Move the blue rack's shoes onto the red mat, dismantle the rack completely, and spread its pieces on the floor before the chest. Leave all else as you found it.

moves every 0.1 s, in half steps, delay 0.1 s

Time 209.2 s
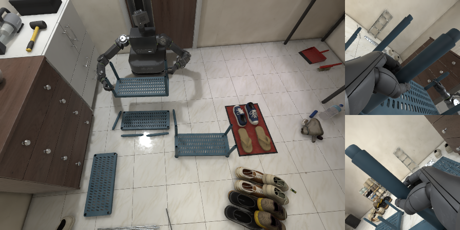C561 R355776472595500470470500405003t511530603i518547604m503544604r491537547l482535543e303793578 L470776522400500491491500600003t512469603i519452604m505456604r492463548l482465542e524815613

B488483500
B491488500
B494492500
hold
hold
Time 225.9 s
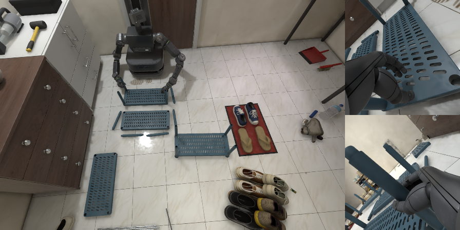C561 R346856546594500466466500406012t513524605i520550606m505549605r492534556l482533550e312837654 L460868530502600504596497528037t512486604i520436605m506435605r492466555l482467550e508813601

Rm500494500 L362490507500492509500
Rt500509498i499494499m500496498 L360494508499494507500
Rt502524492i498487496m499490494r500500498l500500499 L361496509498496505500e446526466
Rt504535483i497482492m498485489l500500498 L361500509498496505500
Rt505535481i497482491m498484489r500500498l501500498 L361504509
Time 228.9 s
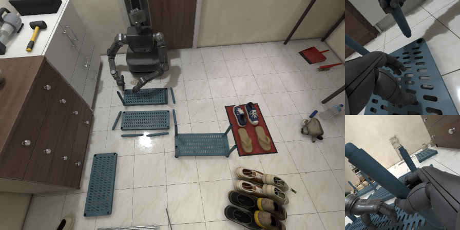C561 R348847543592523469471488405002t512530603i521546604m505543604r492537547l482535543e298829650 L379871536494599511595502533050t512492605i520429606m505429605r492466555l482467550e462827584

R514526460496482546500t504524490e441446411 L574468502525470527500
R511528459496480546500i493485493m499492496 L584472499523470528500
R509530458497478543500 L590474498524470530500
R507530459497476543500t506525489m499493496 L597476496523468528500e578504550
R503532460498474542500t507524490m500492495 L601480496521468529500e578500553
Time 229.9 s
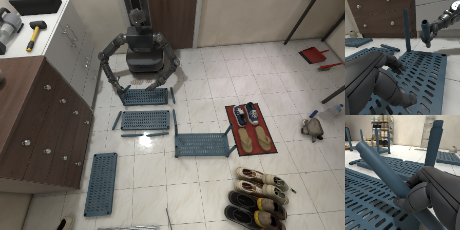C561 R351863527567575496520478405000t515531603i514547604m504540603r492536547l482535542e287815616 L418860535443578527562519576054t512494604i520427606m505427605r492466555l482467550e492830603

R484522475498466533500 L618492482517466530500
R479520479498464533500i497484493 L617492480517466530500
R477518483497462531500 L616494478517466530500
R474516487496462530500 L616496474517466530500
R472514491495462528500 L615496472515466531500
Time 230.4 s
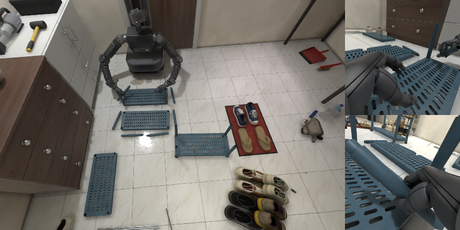C561 R346868523546588510549485414001t514530603i521545604m505542604r492536547l482535542e291815606 L442858531423560519537519591054t512494604i520427606m505427605r492466555l482467550e500829614

R469512494495460528500 L613496469513466532500
R469510497494460526500 L610498468513466532500
R466510501493458525500 L604500465512466530500
R465512503492458523500 L599500463512466530500
R464512506491458521500e507486475 L589502459510466531500
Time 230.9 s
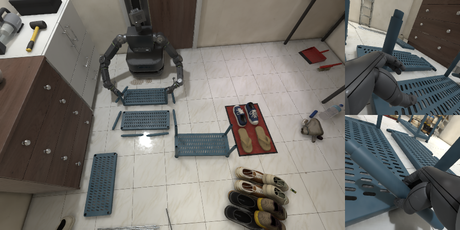C561 R339871522524596516574493433001t514530603i521545604m505542604r492536547l482535542e294814599 L465856523408540503509515598054t512494604i520427606m505427605r492466555l482467550e501830617

R465514508490458519500t501521491m499497498 L581502457511466533500
R466516510489456518500 L567504456510466534500
R470520512489456518500 L551502453510466534500
R472522511485456515500 L525504451508468535500
R475526512485456513500 L498504451505470534500
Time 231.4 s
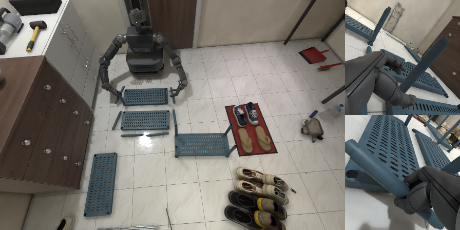C561 R331875524506599513592500460001t513530603i521545604m505542604r492536547l482535542e296812595 L481856513403517481482506598054t512494604i520427606m505427605r492466555l482467550e497830612

R481532511484456512500 L460504454502476529500e458520482
R486538508483458510500 L431504459501484522500
R492546507486468508500 L416502465501490513500
R496548505491480505500 L416500469
R499534503495490503500t501521491i496484492 L441498480
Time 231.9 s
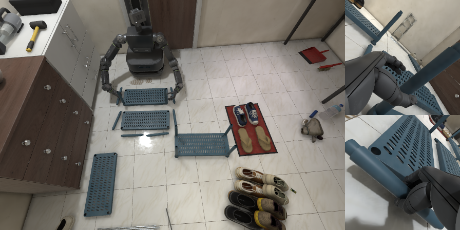C561 R327882525497600503599504486001t513530603i521545604m505542604r492536547l482535542e299814593 L472857505405501469469501595054t512494604i520427606m505427605r492466555l482467550e488834608

hold
R500504500 L489498497
Ri499485493
hold
hold
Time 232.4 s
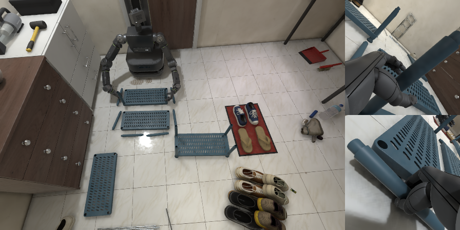C561 R327887526495600500599505491000t512531603i515545604m504542604r492536547l482535542e301816593 L465856502405500468468500595054t512494604i520427606m505427605r492466555l482467550e485836607

Rt501511497i502491497m500499500 L497498504t500494500i500504500m500505500
Rt501500500i501498500m500501500 L497498506
R500496500t500499500i501500500 Lt500494500m500505500
Rt500499500i500501500m500502500 Lt500495500i500504500m500505500
Rt500499499i500501499m500503500 L498498501t500496500i500504500m500505500
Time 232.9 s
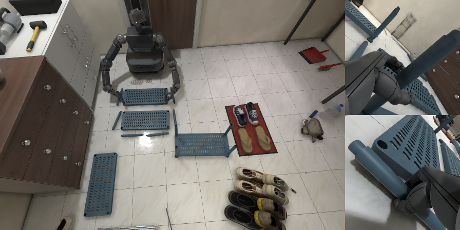C561 R327887526495600500599505491005t512528603i516547604m504543604r492536547l482535542e300816593 L464856503405500468468500595044t512488604i520431606m505432605r492466555l482467550e485836608

R500496500t500499500i500502500m500503500 Lt500496500i500505500m500505500
Rt501491501i501510501m500514501r500500502l500499503 Lt500496500i500505500m500505500
R500494500t501485501i502516501m500518501r500499503 Lt500496500i500506500m500505500
R500482500t501487501m501516501r500497504l500498505 Lt500496500i500506500m500505500
R503466501i503508500m501509500r500498505l500499503 Lt500496500i500506500m500506500
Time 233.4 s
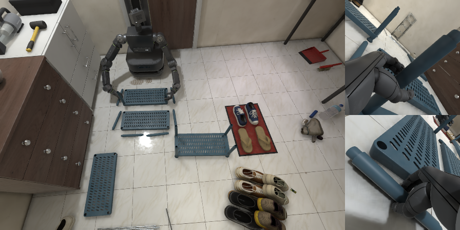C561 R327886526495600500599505491028t512518604i517559605m504558605r492536549l482534545e300815593 L464856503405500468468500595031t513483604i520439606m505440605r492466555l482467550e485836608

R514440501501504493500t500498500r500500503 Lt500496500i500506500m500506500
R534424504499510487500r500500503l500500501 Lt500496500i500506500m500506500
R569430505500514484500m500501500l501500501 Lt500496500i500507500m500506500
R601448505499516482500r500500502e491500509 Lt500496500i500507500m500506500
R624468504500516484500r500500502l500500501e508510498 Lt500496500i500507500m500506500
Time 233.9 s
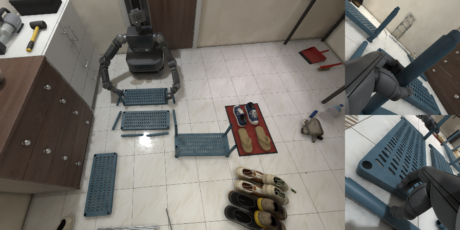C561 R335874526502600500599498485038t513513604i519564605m505564605r492534554l482533548e296813596 L464856503405500468468500595016t513477604i520448606m505449606r492466555l482467550e485836608

R634480503500514484500l500500501e521518493 Lt500496500i500507500m500506500
R639486502501514486500l500500502e532524484 Li500502499m500506500
R640490500499514487500 Lt500498499i499505498m500501499
R640494497499512489500 Lt501483495i498511496m499506496r500500499l500500499
R640496492497512490500 Lt503470487i497516493m499512492r500500498l500500498
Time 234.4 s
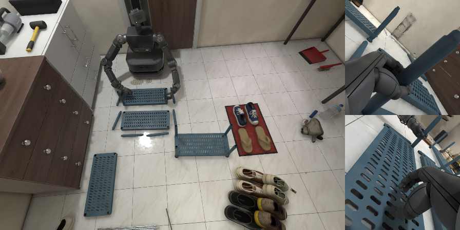C561 R363870526511599500596489474038t513513604i519564605m505565605r492534556l482533550e300816594 L464856503405500468468500595010t513476605i520452606m505455606r492466555l482467550e485836608

R639498491498512492500 Lt505463481i496520491m498516490r500500498
R638500489498512492500 Lt505464481r500500498l501500498
R639500486498514492500 Li495517492r500500498l501499498
R638502484497514495500 Li497518492m499512492r500500498
R638502480497514495500 Lr500500498l500500498
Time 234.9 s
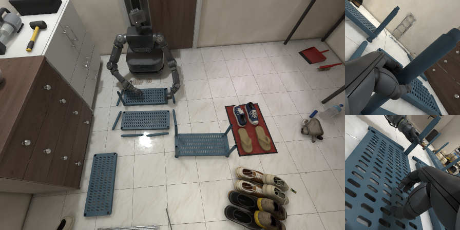C561 R393871524517599498592483466038t513513604i519564605m505565605r492534556l482533550e314822587 L464856503405500468468500595003t513472604i518454605m506458604r492465551l483467547e485836608

R639504477497514495500
R637506474495514496500 Lt504467482i497519490r499500498l500500498
R635510470495516498500
R624518467494520501500
R609528469492522502500 Li496518492r500500498l500499499
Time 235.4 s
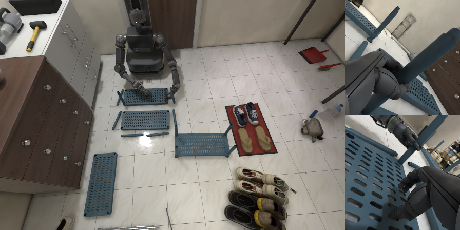C561 R422872518519598495588480456038t513513604i519564605m505565605r492534556l482533550e337825580 L464856503405500468468500595002t513471603i520454604m505458603r491464549l482467544e485836608

R573536480492518502500
R537538488 L500492500
R511528496 L500476500
R502516499 L500458500
Rt500501501 L500440500
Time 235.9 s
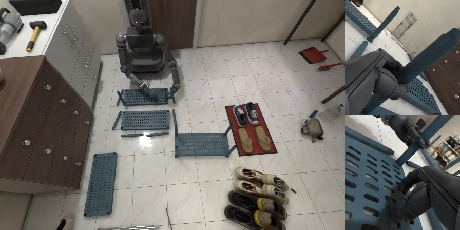C561 R434877514517598490584480449038t513513604i519564605m505565605r492534556l482533550e354825579 L464855503405500468468500595002t512471603i521454605m505458603r491464547l482466543e485836608

L498446501
Rt500501501 L501464502
Rt500501501 L498480501
hold
hold
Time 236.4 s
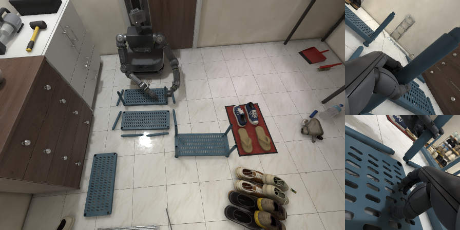C561 R434878514517598490584480449038t512514604i519564605m505565605r492534556l482533550e354825579 L464846503405500468468500595002t512471603i521454605m505458603r491464547l482466543e489835611

Lm499511493l500499499
L500500500
R497502502501500497500t500494501i500507500m500506500 L499496498502504492500t505470485i495517492m499510494
R492478502504502491500t500490500i500509500m500509500e478498498 L497490495508508477500t505472487i495516493m500509495
R478458506509506483500t501488500e453502501 L494490490510512465500t505473488m500508496
R455442509515512473500m500504500 L490494487511514457500t504474489i495515494
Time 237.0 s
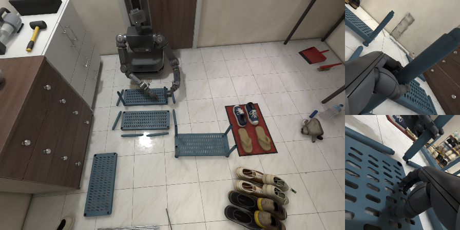C561 R434877514518598491583480448045t512511605i520569605m505569605r492534556l482533550e353825579 L464846502405505470470500595002t512471603i521454605m504458604r491464547l482465542e492834610

R426444516521516468500t500498500 L487502485510516456500i493513494m500508495
R404450522525516463500t500501500 L483510482509514454500t505475489
R387456524524518461500t500502500 L478516480506514453500e523454460
R377462526524518461500t500502500 L475522480505512451500e516458459
R370466525524518461500 L472526479505512451500t504478491i502516494m501505498e506462458
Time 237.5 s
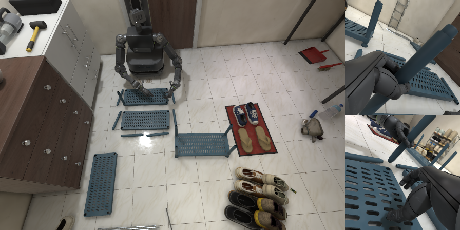C561 R420866518539592501571471436056t513504605i519573605m505573605r492534556l482533550e334828584 L461848499409536481480501598001t512470603i515453605m504459603r491464547l482465542e499824604

R364470523524518461500 L471530477503510452500t502479491m501504498e497468458
R362474520525520463500 L467532477503510452500
R360478516525520463500 L465534478503508452500i503516494
R360482512525520463500 L463538479502508451500
R361484509524520461500 L463540479502506451500
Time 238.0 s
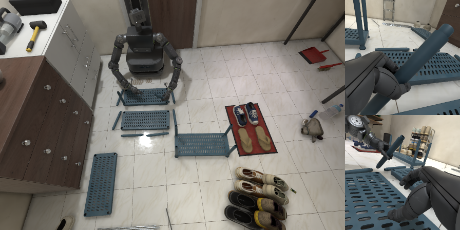C561 R395860522561579508554466423055t513505605i519573605m505573605r492534556l482533550e312830598 L455855495424563489488504599001t513470603i514453605m505459603r491464547l482465542e499818595

R365486505524522461500 L462542478500506452500
R369490500522522462500 L460544479500504452500
R373492494523522464500 L460546481500504452500t501479491
R377496489523522464500 L460548481502504451500
R383496483523524464500 L461548483500502452500
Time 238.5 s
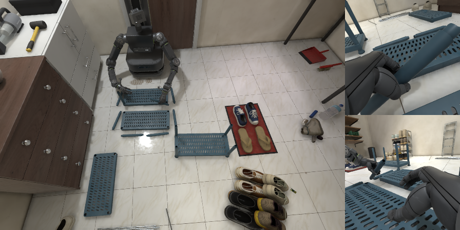C561 R365856523583556509530470409055t513505605i519573605m505573605r492534556l482533550e303830611 L447867490453588493495505600001t512470603i518454605m505459603r491464547l482465542e491815586

R390498479521524463500 L463550484499500450500
R398500474521524463500 L468554488499498450500
R408504467521524463500 L472556491499498450500
R419506458522526465500e512498473 L478556494499498457500
R431506451522526465500e516496463 L486554496498498471500
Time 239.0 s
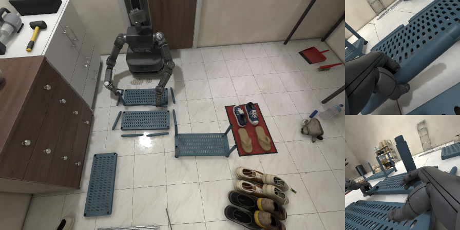C561 R343855518595531500507480402055t513505605i519573605m505573605r492534556l482533550e303831612 L441879487487599494498506600001t511470603i518454605m505459603r491464547l482465542e477817579

R446508445521526463500 L494544501497498483500
R466510439519528464500
R497510442515526469500
R533508449511522475500 L500502500
R564504459507516484500
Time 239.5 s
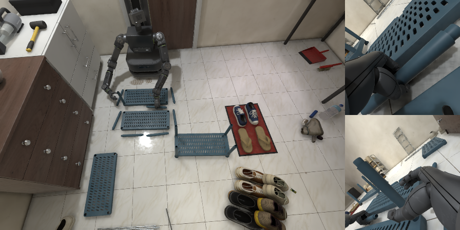C561 R333856506599506485485496401055t513505605i519573605m505573605r492534556l482533550e309831603 L440887487500600493497507600001t511470603i518454605m505459603r491464547l482465542e468818577

R581502468
R572498480501504497500
R544498489
hold
hold
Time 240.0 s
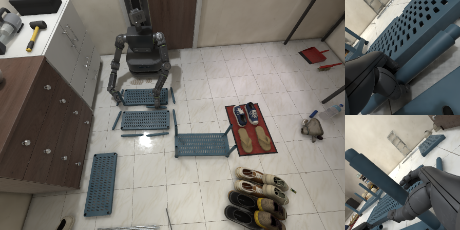C561 R346856500598500478478500402055t513505605i519573605m505573605r492534556l482533550e317834601 L440887487501600493497507600001t511470603i518454605m505459603r491464547l482465542e468818577

hold
hold
R503498501t500504500i500494500m500495500 Lt502489497i500508497m499502499
Lt500501500i500501500m500501500
R503498501m500495500 L500496500i500499500m500499500
R502498499t500504500i500495500m500495500 Lt500501500i499498500m501498500
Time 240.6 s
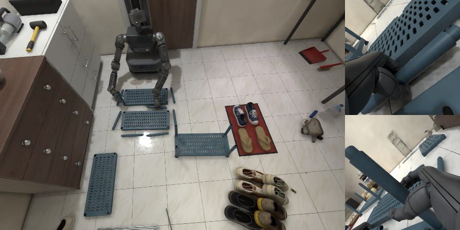C561 R347856499598500478478500402047t513508605i519568605m505569605r492534556l482533550e318834601 L440887487500600493497507600004t511472603i518453606m505458604r491464547l482465542e468818577

Rt500504500i500495500m500495500 L500496500t500500499i499498500
Rm500495500 Lt500501500i499498500m500497500
Rt500504500i500496500m500495500 L500496500t501509500i500490500m501486500r500502502l500501503
Rt500504500i500496500m500495500 L500494500t501515502i501487500m501480501r500502505
Rt499504500i500496500m500495500 L501480502t501514501i502486500r500501504l501502505
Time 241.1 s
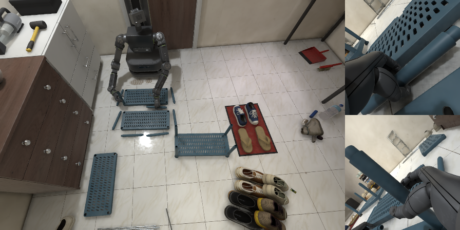C561 R347856499598500478478500402036t513513605i519562605m505562605r492534556l482533550e318834601 L439887487501600493497507600016t511477603i517447606m506450604r491465548l481465544e468818577

Rt499505500i500496500m500495500 L497464502502502499500t501509501m500490501r500500503l500501502
Rt500505500i500496500m500495500 L480442505501508497500t501503500m499496500r500500502l501502503
Rt500505500i500496500m500495500 L455430509502516495500t501499500i501499500l501501502e520478491
Rt500505500i500496500m500495500 L421436519502526495500r500500502l501501502
Rt500506500i500496500m500495500 L394452527500532496500
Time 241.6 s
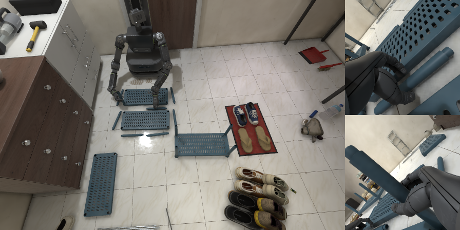C561 R347856499598500478478500402023t513520605i519556605m505554605r492534556l482533550e318834601 L435877488502600493503507600039t512488604i520435606m506435605r491466553l482468548e472816577

Rt500506500i500496500m500495500 L375470538499536498500r500500502l500500501
Rt500505500i500496500m500495500 L370482543498536501500
Rt500506500i500496500m500495500 L368490547498536501500r500500502
Rt500501500i500495500m500499500 L369496548497534504500l500499501e456506495
Rt501509497i500497499m500496498 L368500551496534505500
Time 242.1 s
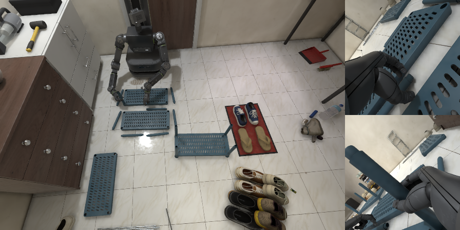C561 R347856499598500478478500402012t513526605i520551606m505549606r492534556l482533550e318834601 L409872496502600491528508596038t513486604i520435606m506435605r492466555l482468549e467816576

Rt502523491i498490496m499490495r500500498l500500498 L371504552494534506500
Rt504535482i497484493m499484491 L372510554495534507500
Rt505535480i497483492m499484490r500500498l501500498 L380516551493532508500
Ri498483492m499484490r500500498l501500498 L411528538494526510500
R498496501m500485491r500500498 L447538525495518507500
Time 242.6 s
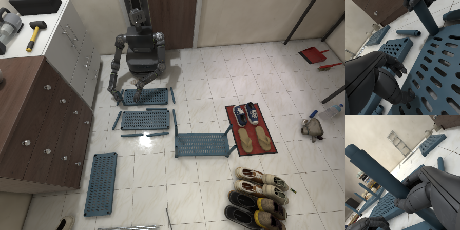C561 R347856499598500478478500402004t513530604i518548604m504545604r492535553l482533548e318834601 L382874506495599488550513585038t513486604i520435606m506435605r491466556l482467550e456819576

R500484500i497485494r500500498l500500498 L477534513
R501468502t503534482i494487495m499488493r500501498l500500498 L491522505497504504500
R502450499e474494515 L499516503
R502440499498500501500t507533482i499485493r500500498l500500498e467490514 L503514501t503499501
R503454498501498511500e461482508 L503498501t503499501
